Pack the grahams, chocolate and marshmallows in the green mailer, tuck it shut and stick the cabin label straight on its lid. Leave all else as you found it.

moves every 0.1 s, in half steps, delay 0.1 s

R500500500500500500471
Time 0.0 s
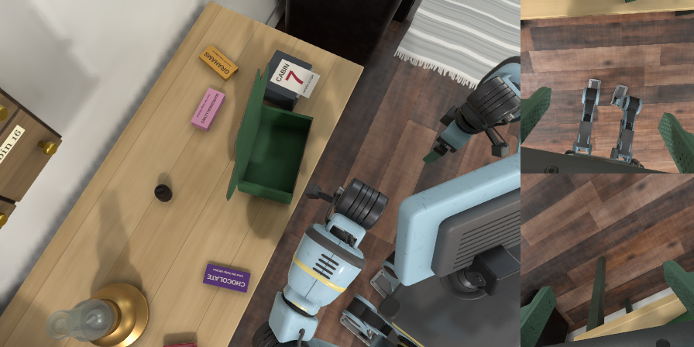C573 R609721336501600500431500427110e668702367 L542719287500600501568499573110e509694223

R493506516500502500500
R480518542500504500500
R466530573500510500500e497522510
R456540596500516500500e494526511
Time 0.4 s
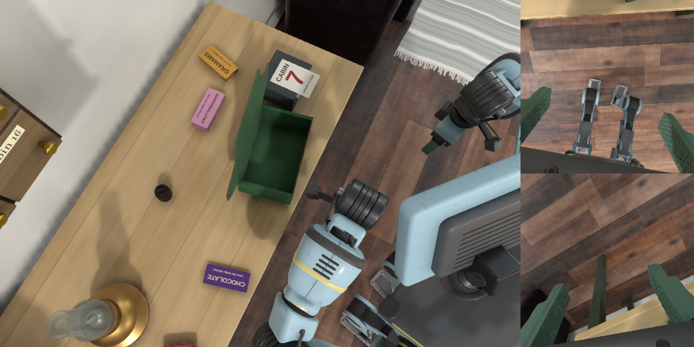C573 R605725345501600499429500430081e668705369 L542719287500600501568499573110e509694223

R449544607501522502500e487526511
R448546610501528502500
R447548613503532501500
R447548613503532501500
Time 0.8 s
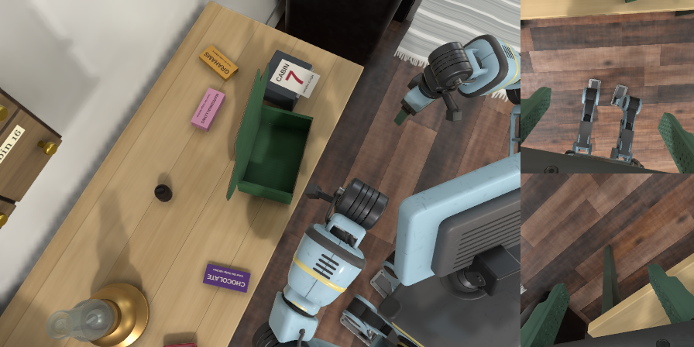C573 R594734368501600499416500445081e663711371 L542719287500600501568499573110e509694223

R447546613501528502500
R448546610501524502500e451510502
R455540594503516501500
R464530574503510501500
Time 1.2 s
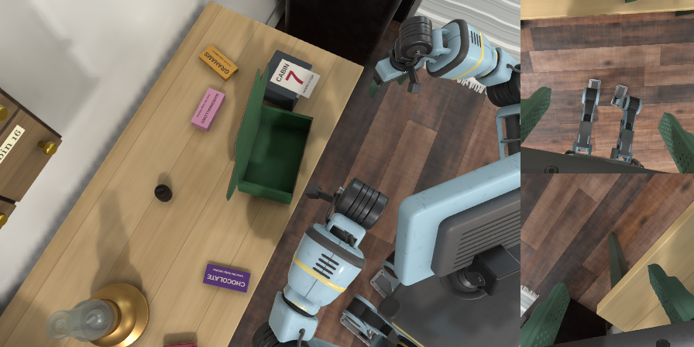C573 R585743388501600499409500460081e656714372 L542719287500600501568500573110e509694223

R477518545503506501500
R490506519
hold
hold
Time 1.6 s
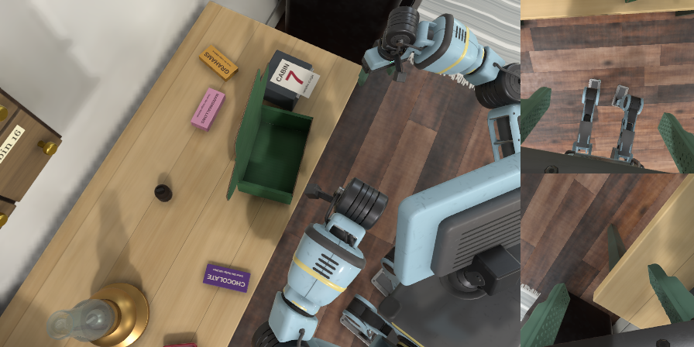C573 R581747396500600500407500463081e650715372 L542719287500600501568500573110e509694223

R498500501500500500500
B501499502
B503496506
R500500500 B506491511
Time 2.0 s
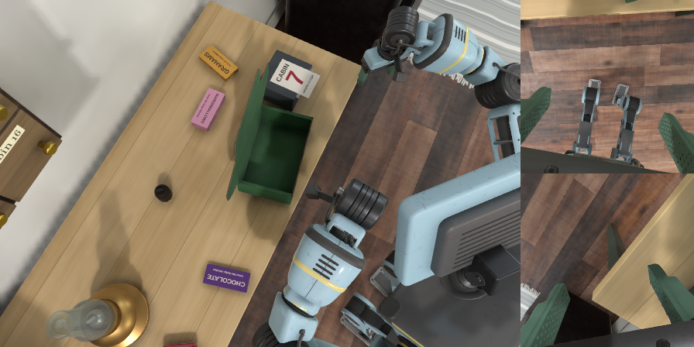C573 R580747396500600500407500462081e648715372 L541719286500600501568499574110e509694223

B509486517
B512482522
B515479527
B518475532
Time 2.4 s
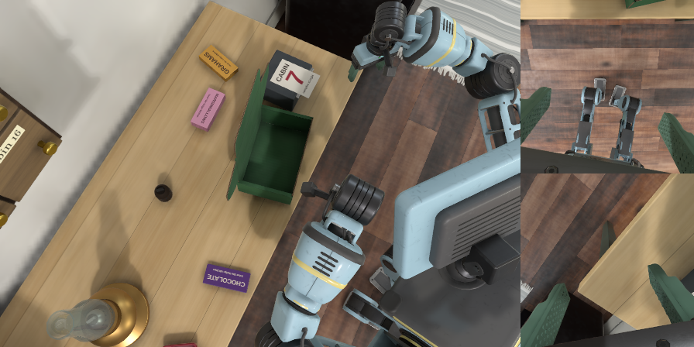C573 R573747401500600500410500457081e644715379 L540719289500600501564499577110e510694223

B520472537
B522469540
B524467543
B526465545
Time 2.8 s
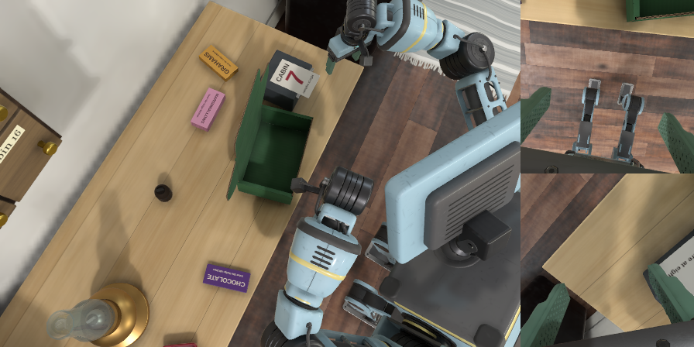C573 R553746409500600500416500446081e625715397 L535719293500600501553499585110e514694225

B527464547
B527463548
B527463549
B527463548
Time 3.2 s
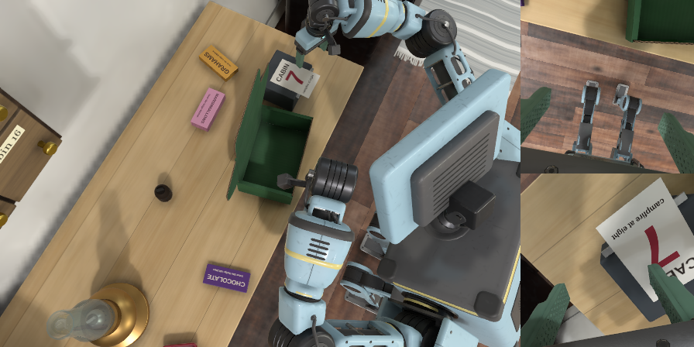C573 R533747414500600500423500436081e609715410 L530719298500600501542499591110e517694227

B526464547
B525466545
B524468543
B523470540
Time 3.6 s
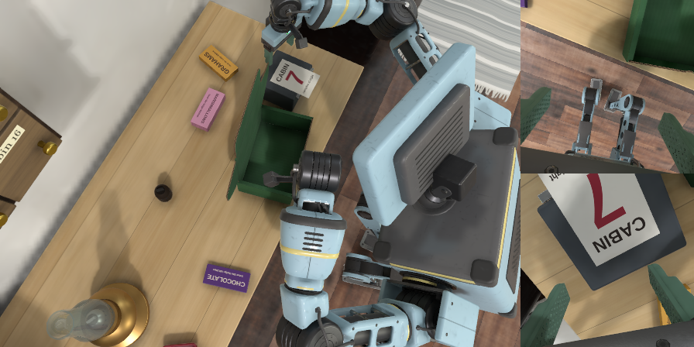C573 R511747417500600500433500426081e586715423 L523719301500600501529499596110e521694229

B520472536
B518475532
B515478528
B512482522
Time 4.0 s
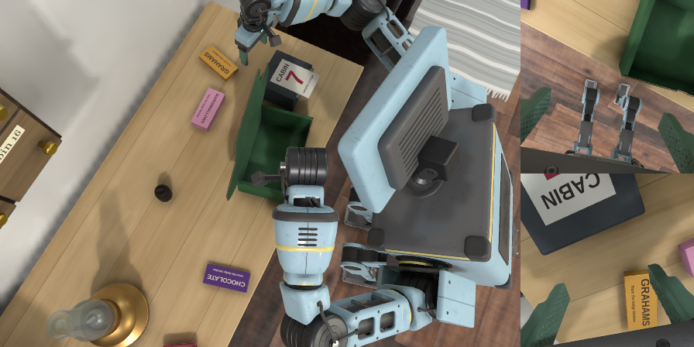C573 R493747417500600500441500419081e566715432 L518719303500600501519500598110e523694232

B509487517
B506491512
hold
hold
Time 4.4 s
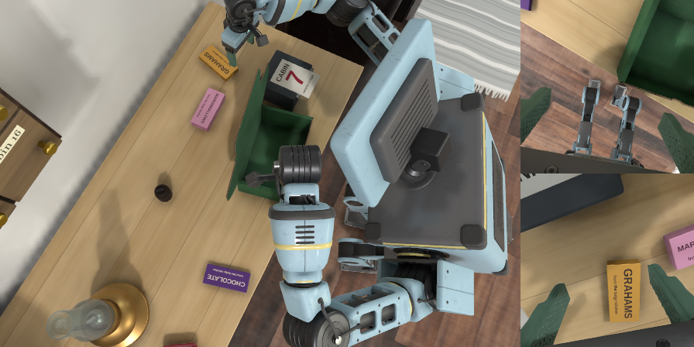C573 R485747417500600500445500417081e556715435 L515719304500600501515499599110e524694233

hold
hold
hold
hold
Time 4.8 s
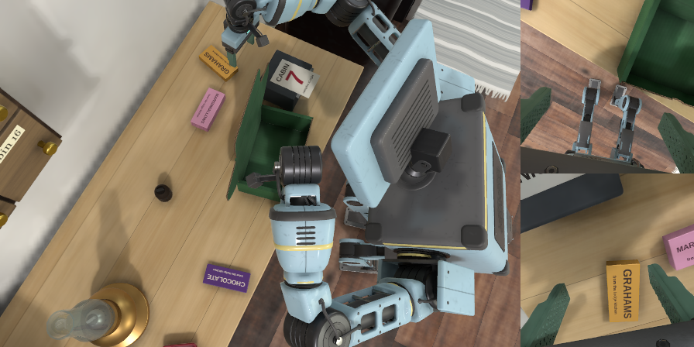C573 R486747416500600500445500417081e556715435 L516719304500600501515499599110e525694233

hold
R496504501
R476520511500504500500
R452540521500508500500
R435550527500514500500
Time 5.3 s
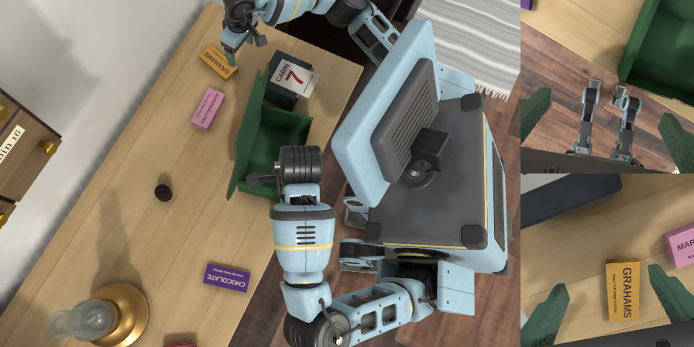C573 R482749418500600500443500418081e553717433 L516719304500600501515499599110e525694233

R430550529500518500500
R432550528501518502500
R445554523501514502500
R461552515501510502500
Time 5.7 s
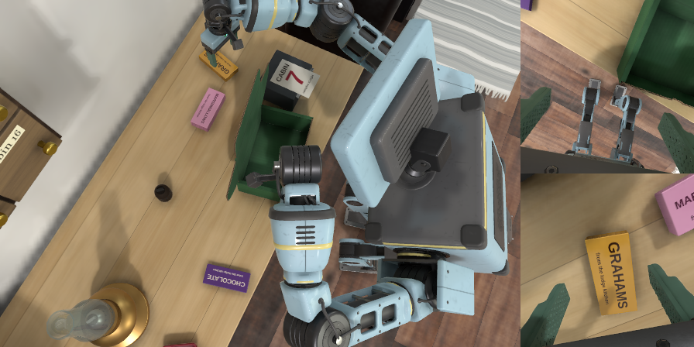C573 R468760424500600500434500425081e543721421 L516719304500600501515500599110e525694233

R480534510501506502500
hold
hold
hold
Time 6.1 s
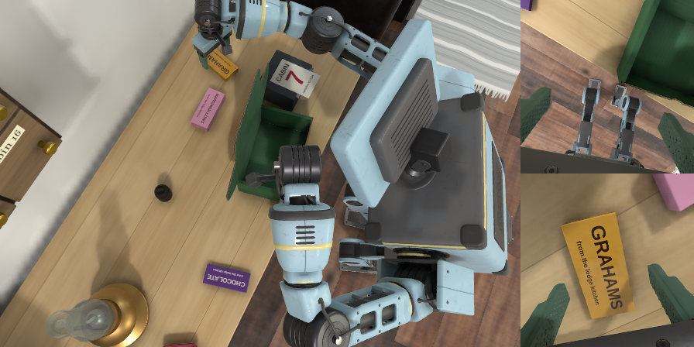C573 R465766426500600500431500428081e541723419 L516719304500600501515500599110e525694233

R503518503
R508534505
R508526505
R503508501
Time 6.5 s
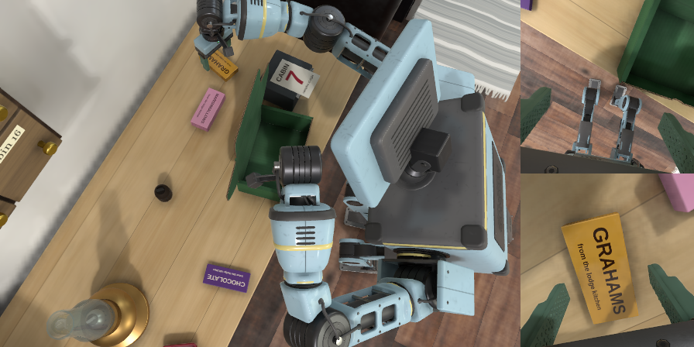C573 R466770426500600500431500427081e542725422 L516719304500600501515499599110e525694233

hold
hold
hold
R500504500
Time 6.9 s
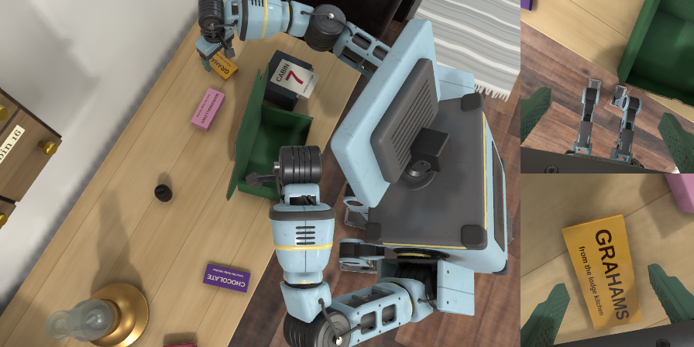C573 R466771426500600500431500428081e542726422 L516719304500600501515499599110e525694233

R500508500
R500510500
R501510502500500500494
R500510500
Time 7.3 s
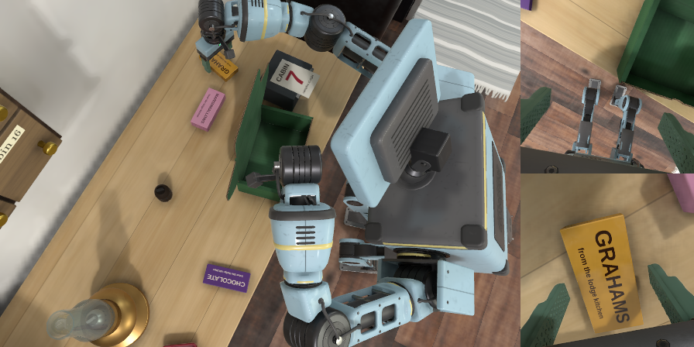C573 R466773426500600500431500427077e543727423 L516719304500600501515499599110e525694233

R500510500500500500491
R500510500
R498510501
R498506501
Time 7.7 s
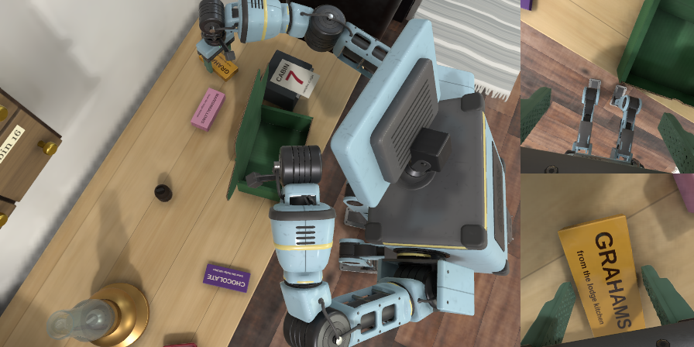C573 R466775427500600500431500428068e543728423 L516719304500600501515499599110e525694233

R500502500
hold
R500500500500500500485
hold
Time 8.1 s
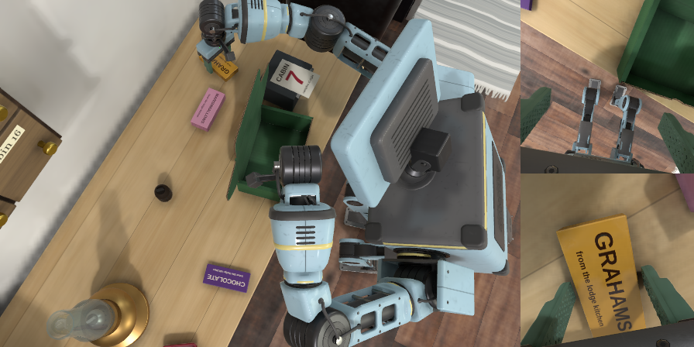C573 R466775427500600500431500427063e543728423 L516719304500600501515499599110e525694233

hold
hold
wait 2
R500484500
R500468500
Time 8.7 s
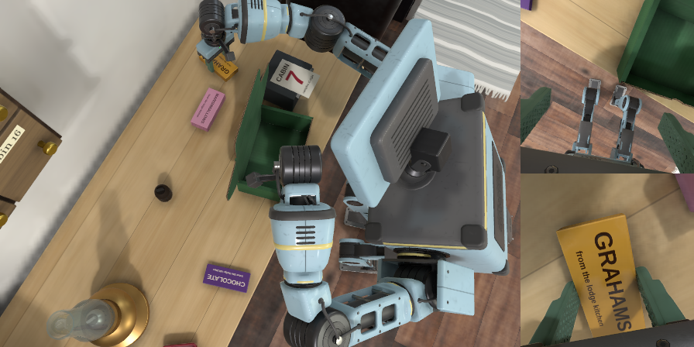C573 R466775427500600500431500427057e543728423 L516719304500600501515499599110e525694233

R500462500
R502468499
R500480500
hold
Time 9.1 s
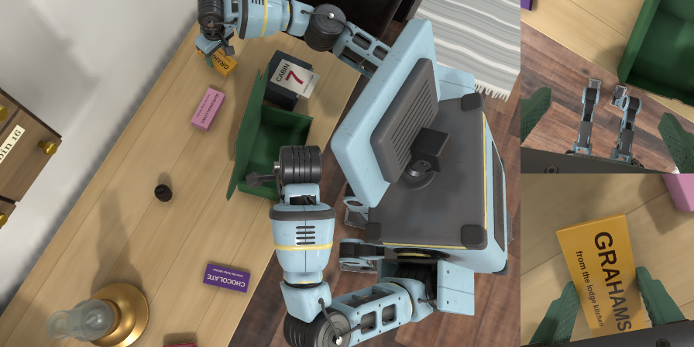C573 R466768427500600500431500428057e542724421 L516719304500600501515499599110e525694233

hold
R502498499
R502488499e501488497 L502490499e502492499
R500474500e502472493 L502476499e506476500
R500458500e499460487 L502462499e509462501
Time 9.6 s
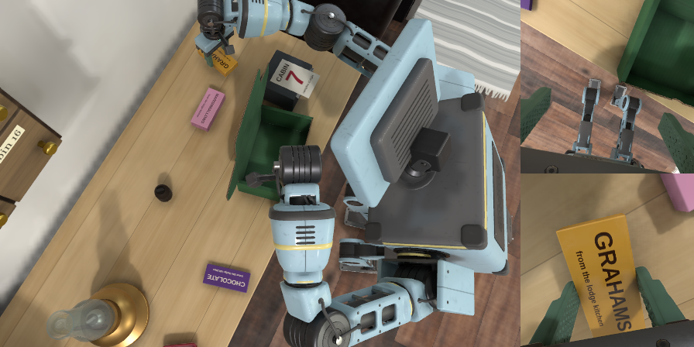C573 R466767427500600500431500428057e542723421 L516719304500600501515500599110e525693233

R500448500e500454483 L502450499501500502500e510456503
R500446500500500500500e499454481 L502448499e510454503
R500452500e497456482 L500452500e508456503
R500456500e498458484 L498456501e508456503
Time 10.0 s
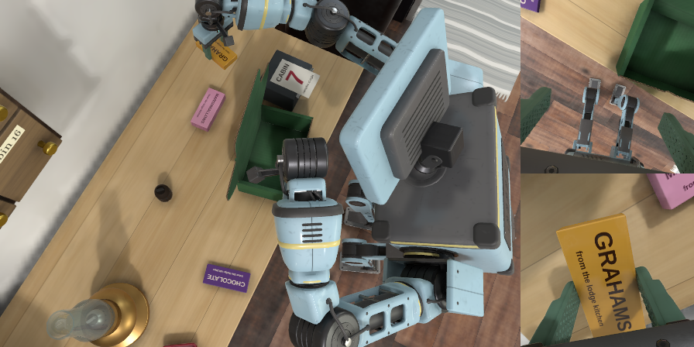C573 R466756426499600500431500427057e542714418 L516708304499600501515499599110e527684233

R500458500e498458484 L499460503e507458502
R500456500e497458480 L500458500e507458502
R498458501e496458478 L500458500e507458502
R499458498e494458474 L500458500e507456502
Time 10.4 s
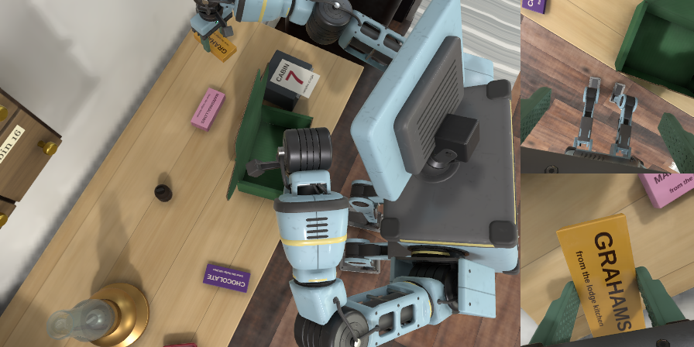C573 R466746427499600500431500427057e541703412 L516698304499600501515499599110e529672234

R500464500e494462474 L498464501e506458500
R500478500e495470476 L497476499499500498500e504466499
R498494501
R500502500
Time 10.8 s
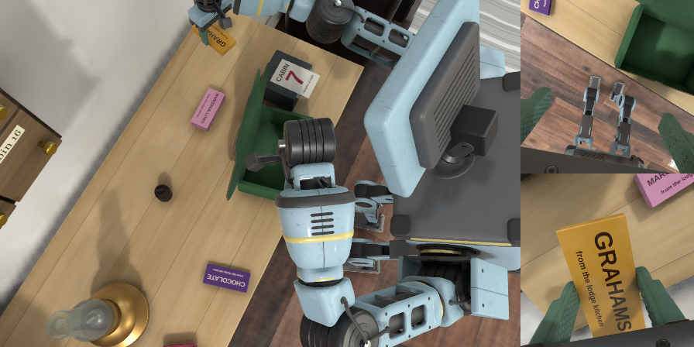C573 R466739426500600500431500427057e540696408 L516691304500600501515500599110e530666234

hold
R501496502500500500500 L501496502
hold
R501498497
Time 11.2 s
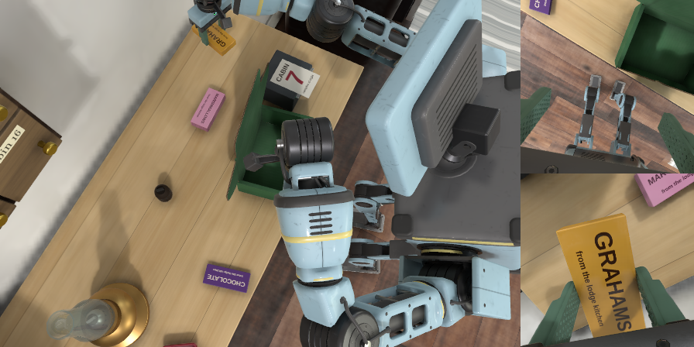C573 R466740427500600500431500427057e540697408 L516692304500600500515500599110e530666234

R510498494499502498500
R523498487499506498500
R530498484497506499500
R532498483497506499500
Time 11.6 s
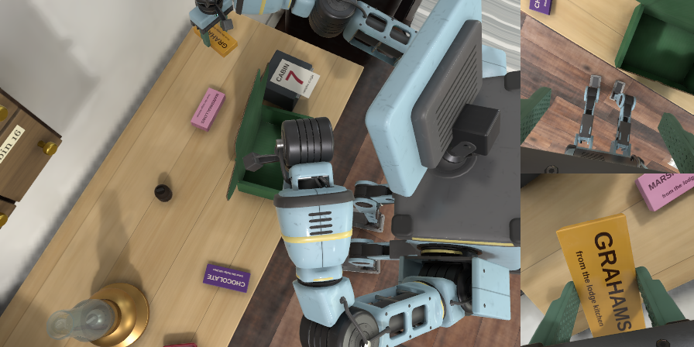C573 R468740425501600500430501429057e543696415 L516691304500600501515499599110e530666234

R548494486497510497500
R576490492495514493500
R598486499495518491500
R614482495494526490500
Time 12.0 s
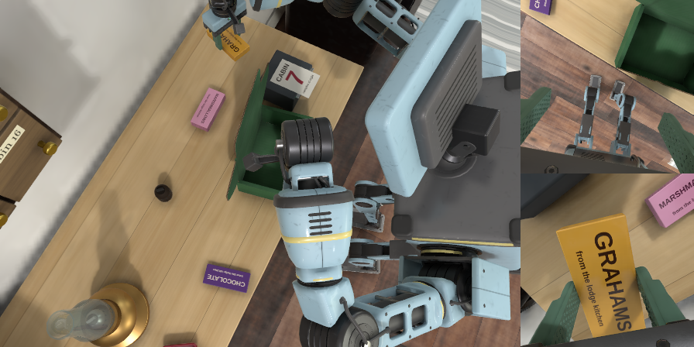C573 R479739422503600498425501434057e553696429 L515691304500600501515499599110e530666234

R625476484493532488500
R625474467496538489500
R619476448499542492500
R606482425502544493500
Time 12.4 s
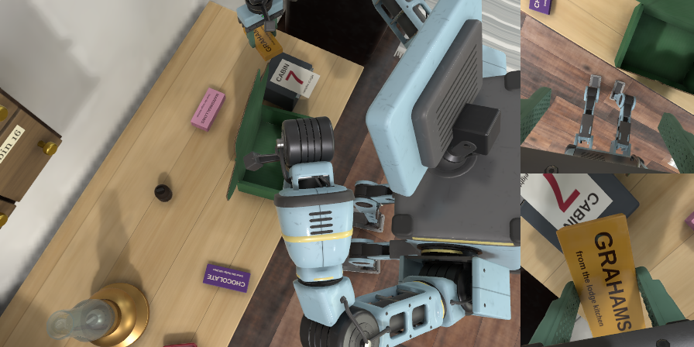C573 R507734417509599494410505456057e575696447 L516691304500600501515499599110e530666234

R590488405504546494500
R567498389505546496500e500478496
R544506376504544500500
R520516372505540502500
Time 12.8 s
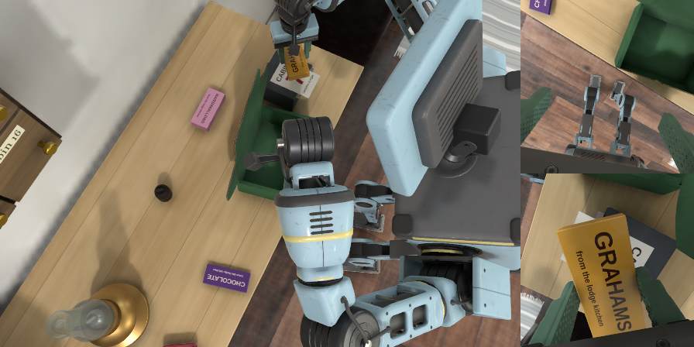C573 R524733400509599494402508484057e578694448 L516691304500600500515500599110e530666234

R497524370506536504500
R478532371505530507500e418478431
R466536374505526507500e415480419
R456536380503524507500e415488408
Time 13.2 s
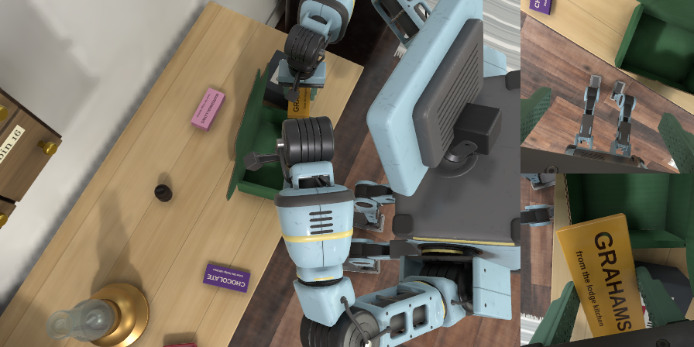C573 R524739370504600498401504513057e559689433 L516692304500600500515500599110e530666234

R449536385502520506500e420498402
R455530404501514504500e437504415
R466520427501508504500e457502433
R480508458499504503500
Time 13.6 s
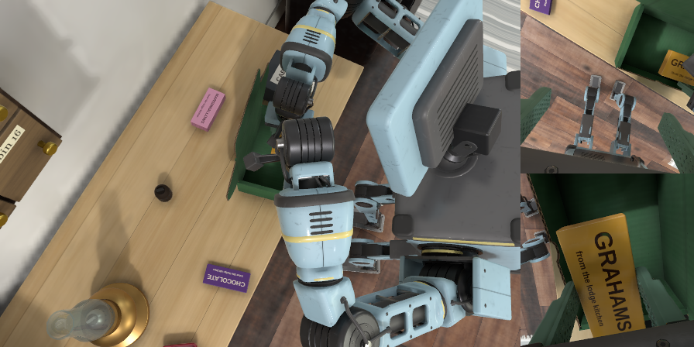C573 R515746348501600500403501526057e546689415 L516692304500600500515500599110e530666234

R492502486
hold
hold
R496530500
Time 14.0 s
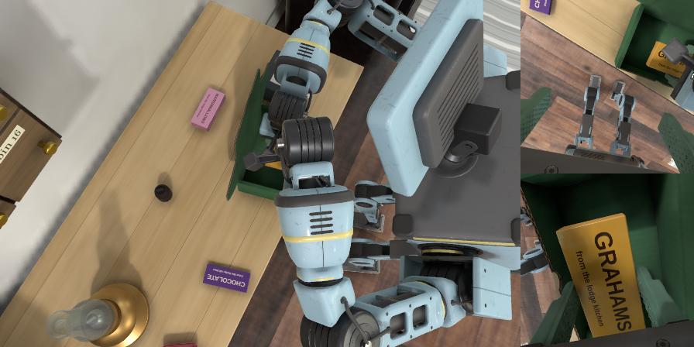C573 R513746344500600500404500527057e545689414 L516691304500600500515500599110e530665234

R494562500
R494584500
R492586501
R494574500
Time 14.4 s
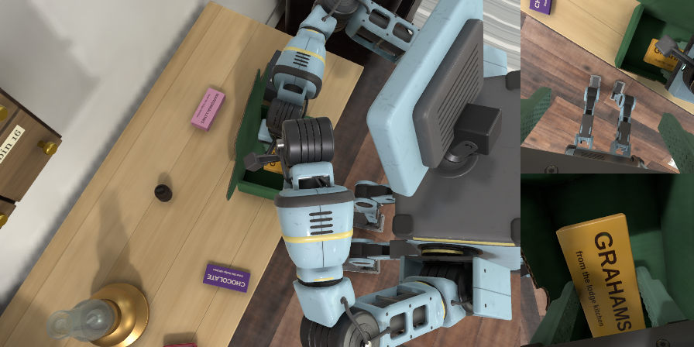C573 R512760344501600500404501527057e543698414 L516691304500600500515500599110e530665234

R496556500e494522496
R497544499
R496538501501500502514
R499522503
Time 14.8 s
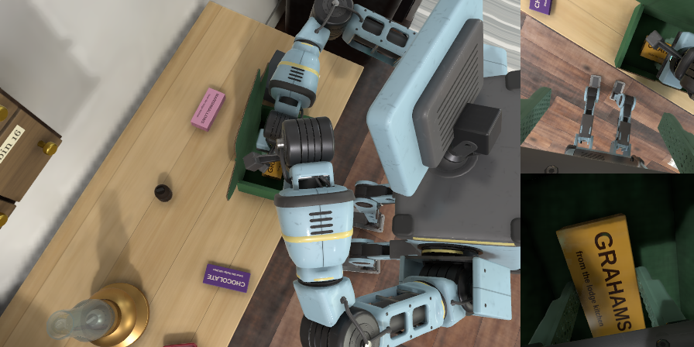C573 R511772344500600500404500527057e541702413 L516691304500600501515500599110e530665234

hold
R500500500
hold
hold
hold
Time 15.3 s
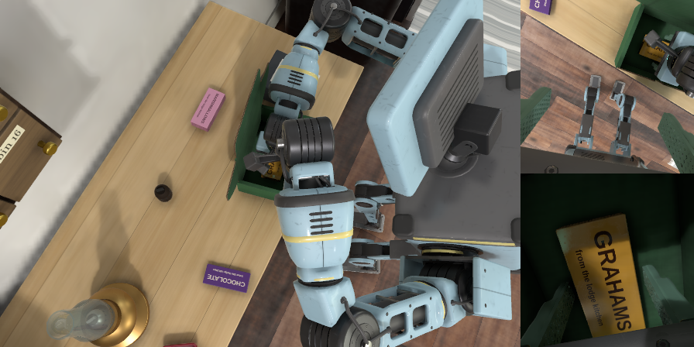C573 R511774344500600500404500527071e541703413 L516691304500600500515500599110e530665234

R502470499 L488526485500500500465
R506434498 L473554470
R507402497 L459580454500502500500
R511388502 L451596446
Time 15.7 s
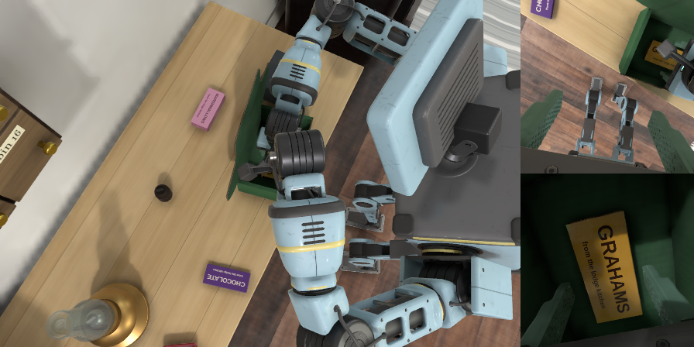C573 R512762344500600500404500527071e543697414 L511702298500600500515500599075e527672227

R526396529497500499500e533448535 L446604444500502500500
R544416560e550460562 L445604442500502500500
R553442589496498500500e568480587 L445602442500504500500
R552464607496496500500e583494599 L445600442
